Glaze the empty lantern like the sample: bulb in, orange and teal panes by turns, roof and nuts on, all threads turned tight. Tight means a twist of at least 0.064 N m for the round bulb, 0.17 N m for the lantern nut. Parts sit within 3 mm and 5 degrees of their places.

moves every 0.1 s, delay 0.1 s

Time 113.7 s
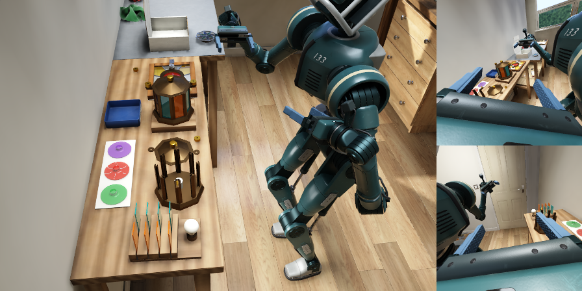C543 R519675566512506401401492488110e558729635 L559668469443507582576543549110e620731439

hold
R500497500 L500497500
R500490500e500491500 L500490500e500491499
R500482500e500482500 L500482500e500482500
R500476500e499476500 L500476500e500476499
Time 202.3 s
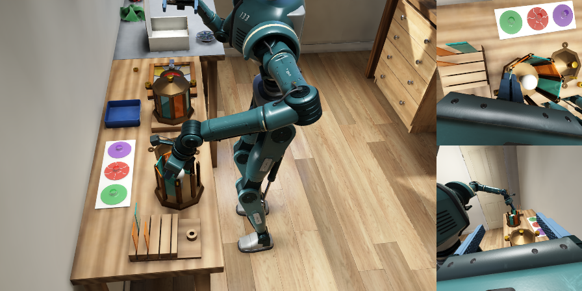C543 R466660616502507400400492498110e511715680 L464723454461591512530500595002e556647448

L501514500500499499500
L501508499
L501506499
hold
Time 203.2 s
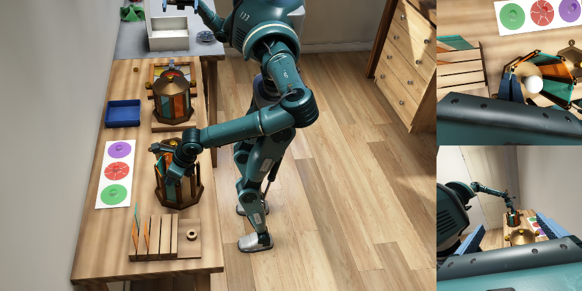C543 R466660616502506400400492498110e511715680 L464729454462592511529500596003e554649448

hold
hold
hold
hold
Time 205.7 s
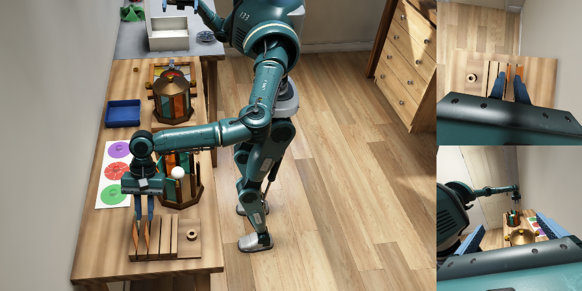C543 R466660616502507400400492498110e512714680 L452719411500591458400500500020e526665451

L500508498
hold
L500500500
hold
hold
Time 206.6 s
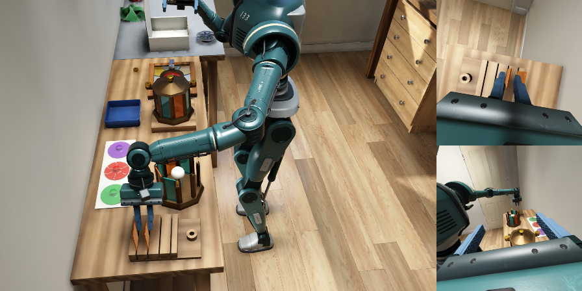C543 R466660616502507400400492498110e512714680 L452726410503591458400500494020e523667452

L500509498
hold
L500500500
L500500500500500500496
hold
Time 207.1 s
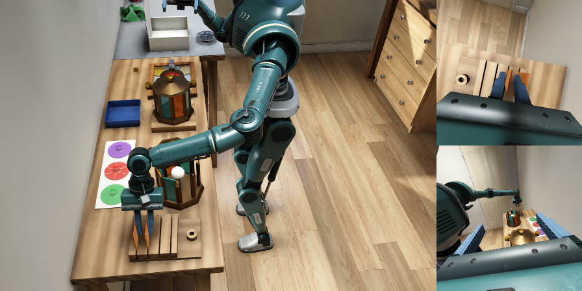C543 R466660616502507400400492498110e512714680 L452730409503591458400500494020e522669452

hold
L500500500500500500496
hold
L500500500500500500497
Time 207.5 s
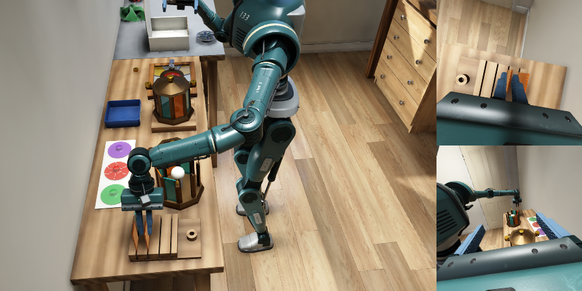C543 R466660616502507400400492498110e512714680 L452730409503591458400500494012e522669452

hold
L500500500500500500497
hold
L500500500500500500497
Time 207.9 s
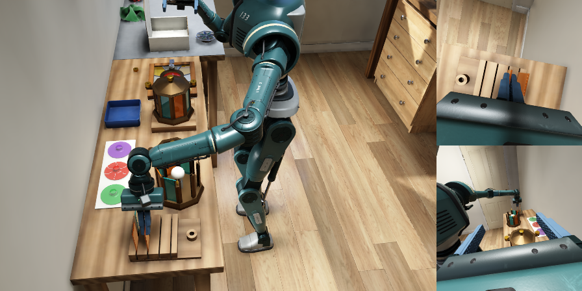C543 R466660616502507400400492498110e512714680 L452730409503591458400500494002e522669452

hold
hold
L500500500500500500506
hold
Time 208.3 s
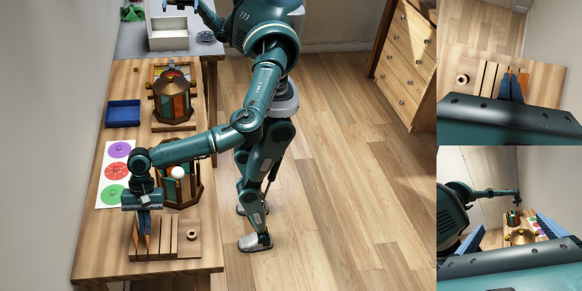C543 R466660616502507400400492498110e512714680 L452730409503591458400500494002e522669452

hold
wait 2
L500489500
L499476500499501500500
L499464500499504500500
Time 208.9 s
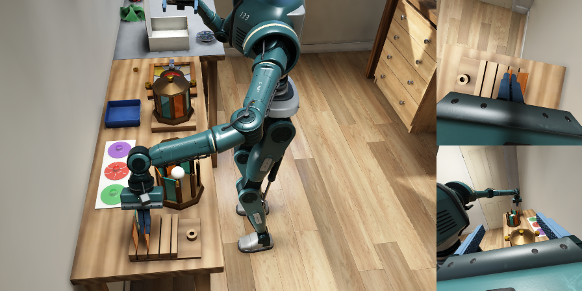C543 R466660616502507400400492498110e512714680 L452727409503591458400500494002e522668452

L499457501500507500500
L499450501500510501500
L501447504500513501500
L507451514500519500500
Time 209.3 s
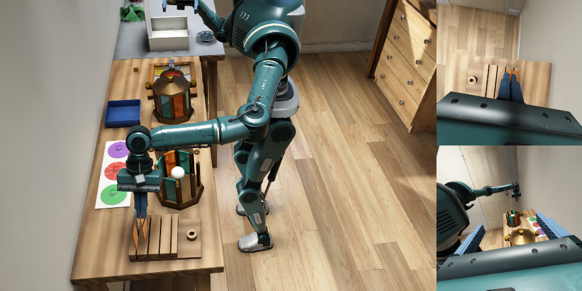C543 R466660616502507400400492498110e512714680 L451709409497591458400500505002e525663451

L513459526500525500500
L520475538499528500500
L525489545500530500500
L527499550500530499500
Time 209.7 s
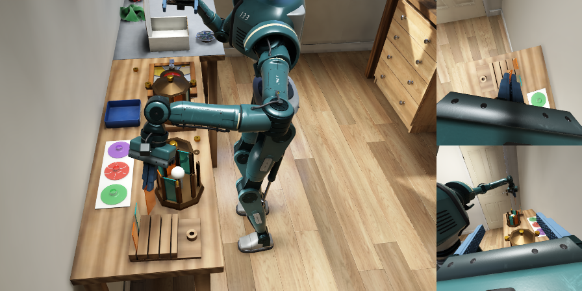C543 R466660616502506400400492498110e512714680 L458694421483590461408500540002e539656448

L528501552501529499500
L528501552501529499500e544482507
L527502550501528500500e541487509
L524505544501525500500e534488510
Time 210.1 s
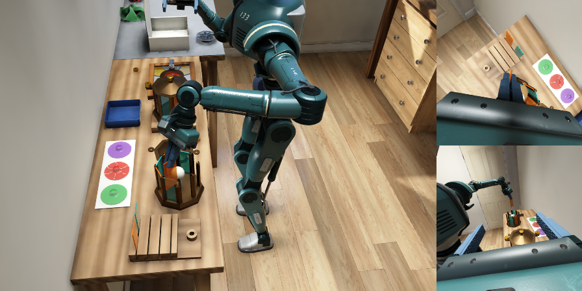C543 R466659616502506400400492498110e512714680 L469694442469590471433501574002e559647449

L519508535501520500500e526490509
L511511522501512500500
L505512509501505500500
L502509502
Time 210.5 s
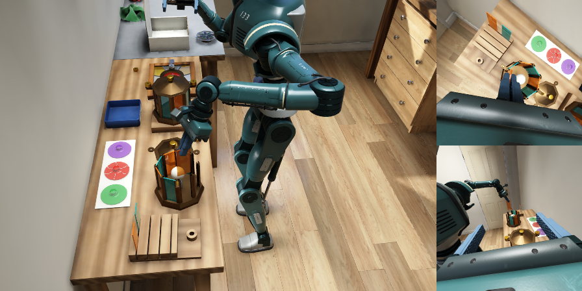C543 R466659616502506400400492498110e512714680 L476698454463591480453500588002e571644452

L500504500
hold
hold
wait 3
L499502500500500499500
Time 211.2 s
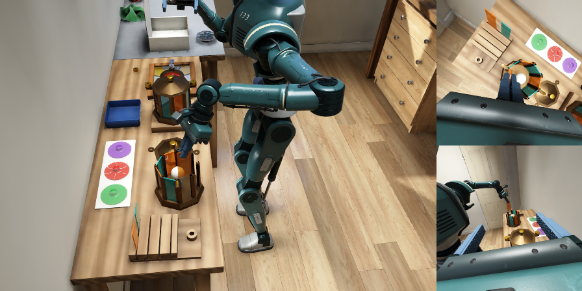C543 R466660616502507400400492498110e512714680 L476699454463591481453500588002e571643452

L499504500499499498500
L499505499
L499507500
L500510500
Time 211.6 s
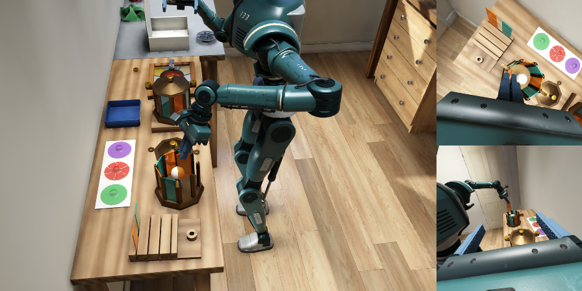C543 R466660616502507400400492498110e512714680 L476701454465591479452501588002e569644452

L501514500
L500521500
L500529500
L500535500
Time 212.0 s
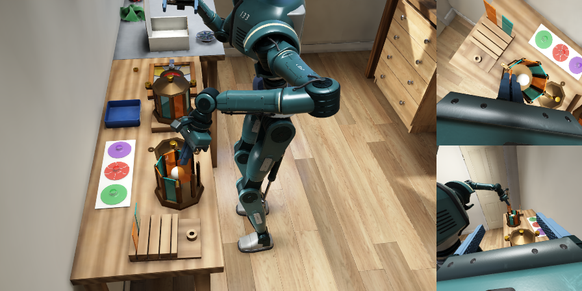C543 R466660616502507400400492498110e512714680 L476708454464591479452501588002e568643451

L501537500501500500500
L501534500
L501529500
L501521500
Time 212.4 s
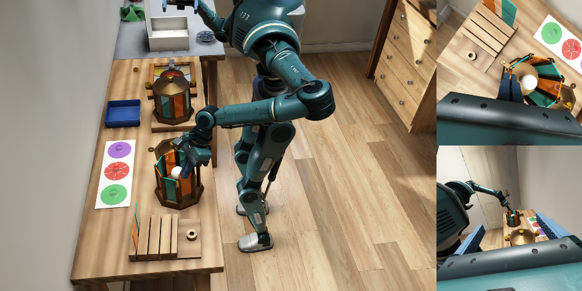C543 R466660616502507400400492498110e512714680 L476723454464591480453501588002e564644450

L501514500
L501508500
L501506500
hold
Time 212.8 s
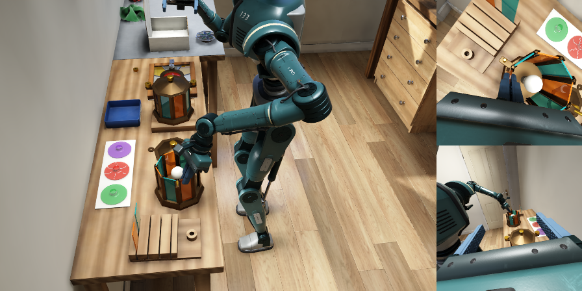C543 R466660616502507400400492498110e512714680 L476729454464591480453501588002e562646449

hold
hold
L501503500500500499518
hold
hold
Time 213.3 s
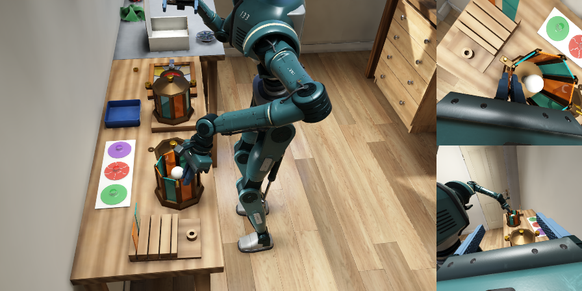C543 R466660616502506400400492498110e512714680 L476729454465591480453501588007e562646449

hold
hold
hold
hold
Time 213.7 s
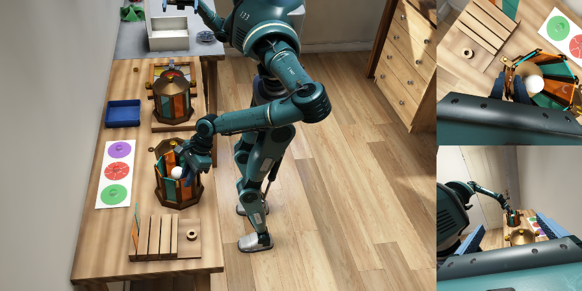C543 R466660616502506400400492498110e512714680 L476729454465591480453501588020e561646449

L500489500
L498478499500499500500
L493470494500493500500
L486471488500486500500
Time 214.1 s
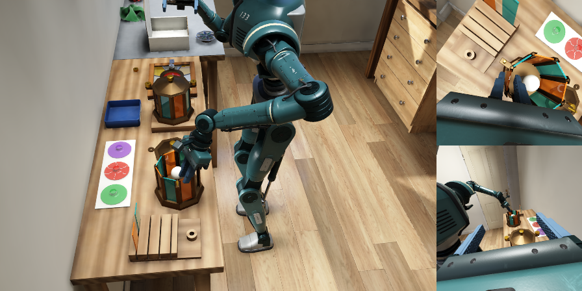C543 R466659616502507400400492498110e512714680 L476725454465591480452501588020e563645450

L474481478500476500500
L464494471500467500500
L459500467500461500500
L459501467500460500500
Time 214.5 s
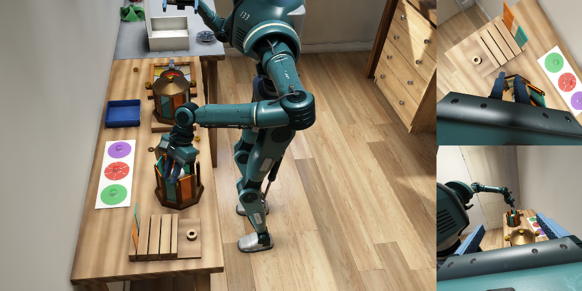C543 R466659616502507400400492498110e512714680 L464717444475591468422501563020e553651448

L460501467500461500500
L462503469500462500500
L468507474500467500500e447517514
L476512481500475500500e457511514
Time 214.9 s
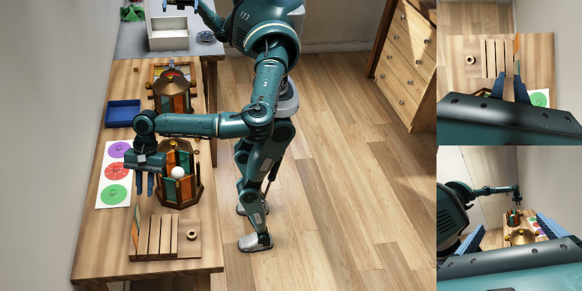C543 R466660616502507400400492498110e512714680 L448717431496592460401501512020e528662450

L486514488499486501500
L495514495
hold
L500503500
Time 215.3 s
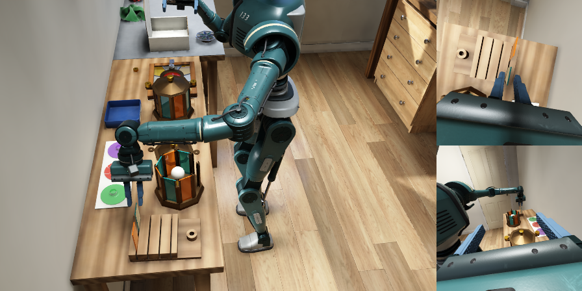C543 R466660616502507400400492498110e512714680 L443722427503591460400500494020e517666454

hold
hold
hold
L499509498
L499517496500500499500
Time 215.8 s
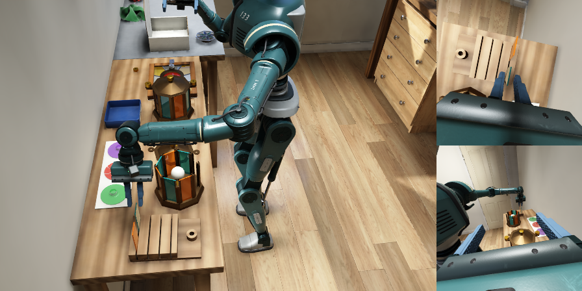C543 R466660616502507400400492498110e512714680 L443723427502591459400500494020e517666454

L499520496
L499516497
L500509498
hold
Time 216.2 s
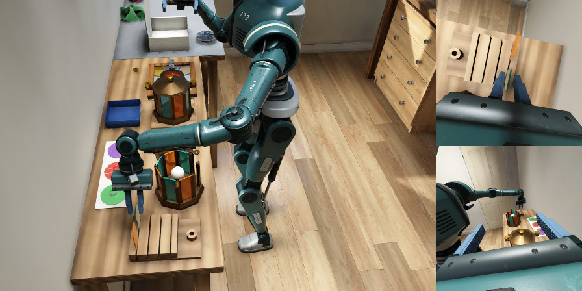C543 R466660616502507400400492498110e512714680 L442730426503591459400501494020e515669455

L500500500
L500500500500500500496
hold
L500500500500500500496
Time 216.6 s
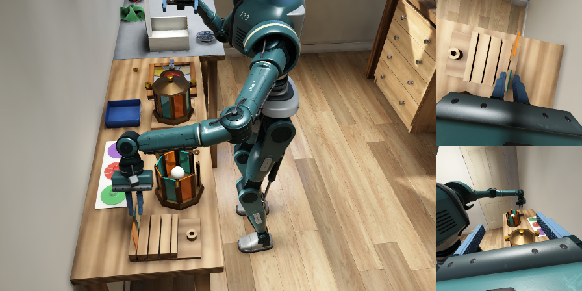C543 R466660616502507400400492498110e512714680 L442730426503591459400501495016e515669455

hold
L500500501500500500497
hold
L500500500500499500497
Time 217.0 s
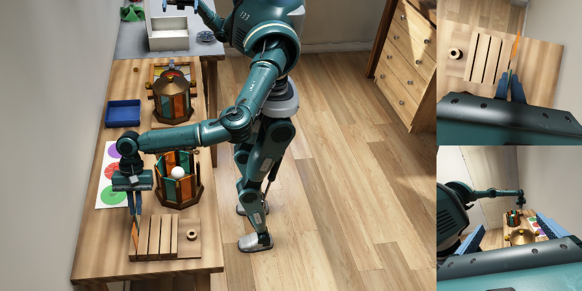C543 R466660616502507400400492498110e512714680 L442730426503591459400501495008e515669455

hold
L500500500500500500497
hold
hold
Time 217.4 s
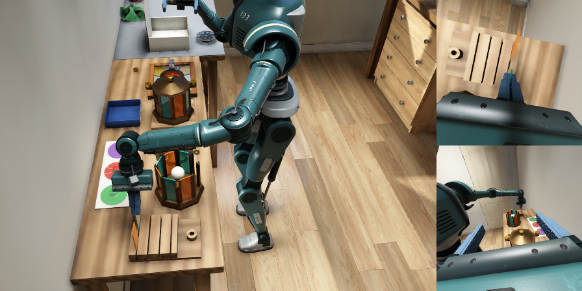C543 R466660616502507400400492498110e512714680 L442730426503591459400501494002e515669455

L500488500500500500506
L500475499
L499461499500501501500
L499454500500503501500
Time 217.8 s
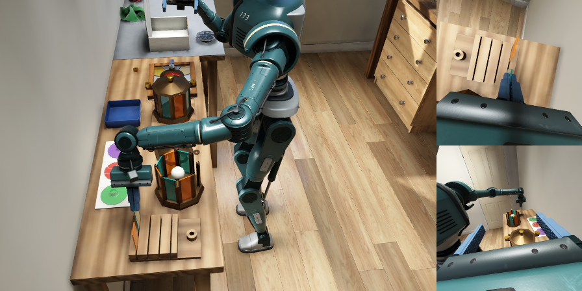C543 R466660616502507400400492498110e512714680 L442724426503591459400501494002e515667455

L501447501500504500500
L505445504499505499500
L516452514499506500500
L527463525500508500500
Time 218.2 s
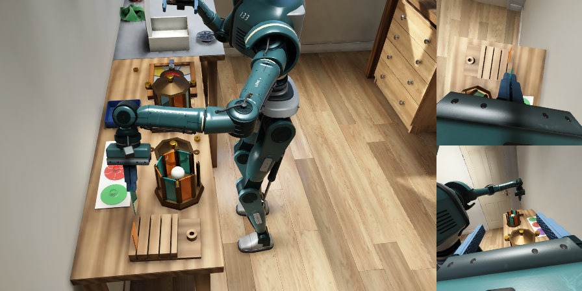C543 R466660616502507400400492498110e512714680 L444702427500591459400500500002e518661453

L538479532500508500500
L543492537500508499500
L545500539501508499500
L544502540501508499500
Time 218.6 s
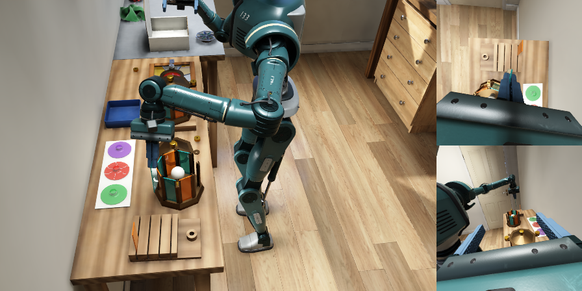C543 R466660616502506400400492498110e512714680 L457694439495591458401500511002e533657448

L544502540501508499500
L544502539501508499500
L539504534501507499500
L532507528501506499500
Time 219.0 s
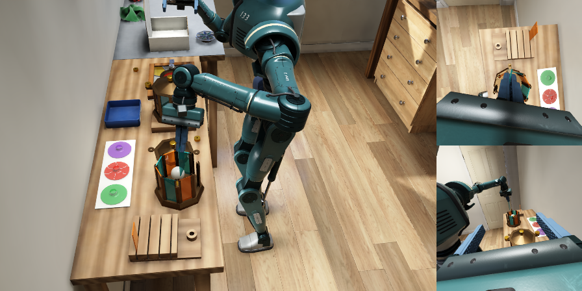C543 R466660616502506400400492498110e512714680 L477694456490591460403500524002e549652447

L520511518501504499500e516499501
L509513508e507501501
L502509503
L500505501
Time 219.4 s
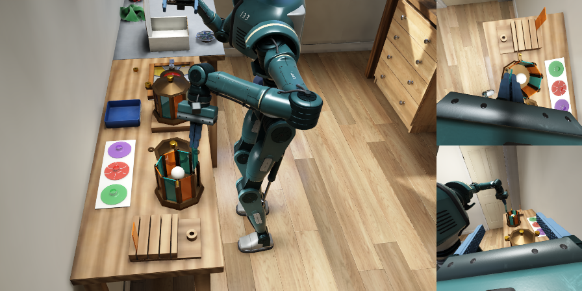C543 R466659616502507400400492498110e512714680 L485699463489591461404501529002e557651448

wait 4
L500500500
hold
hold
L500501501
L500502502
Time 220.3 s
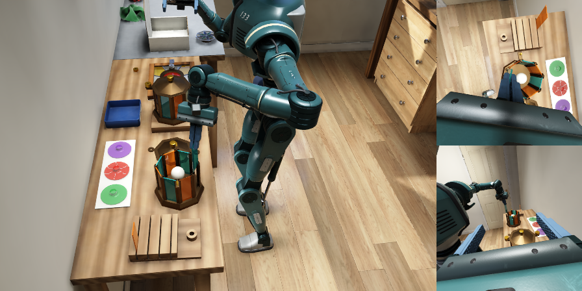C543 R466660616502507400400492498110e512714680 L484699463489591461404501528002e557650448

L500504501
L500506500
L500510500
L500514500
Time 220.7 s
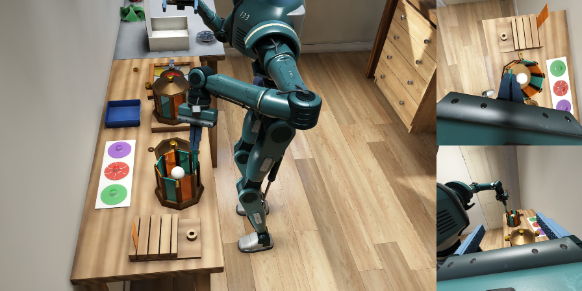C543 R466660616502507400400492498110e512714680 L484701463489591461404501528002e556651448

L500522500
L500529500
L500535500
L500537500
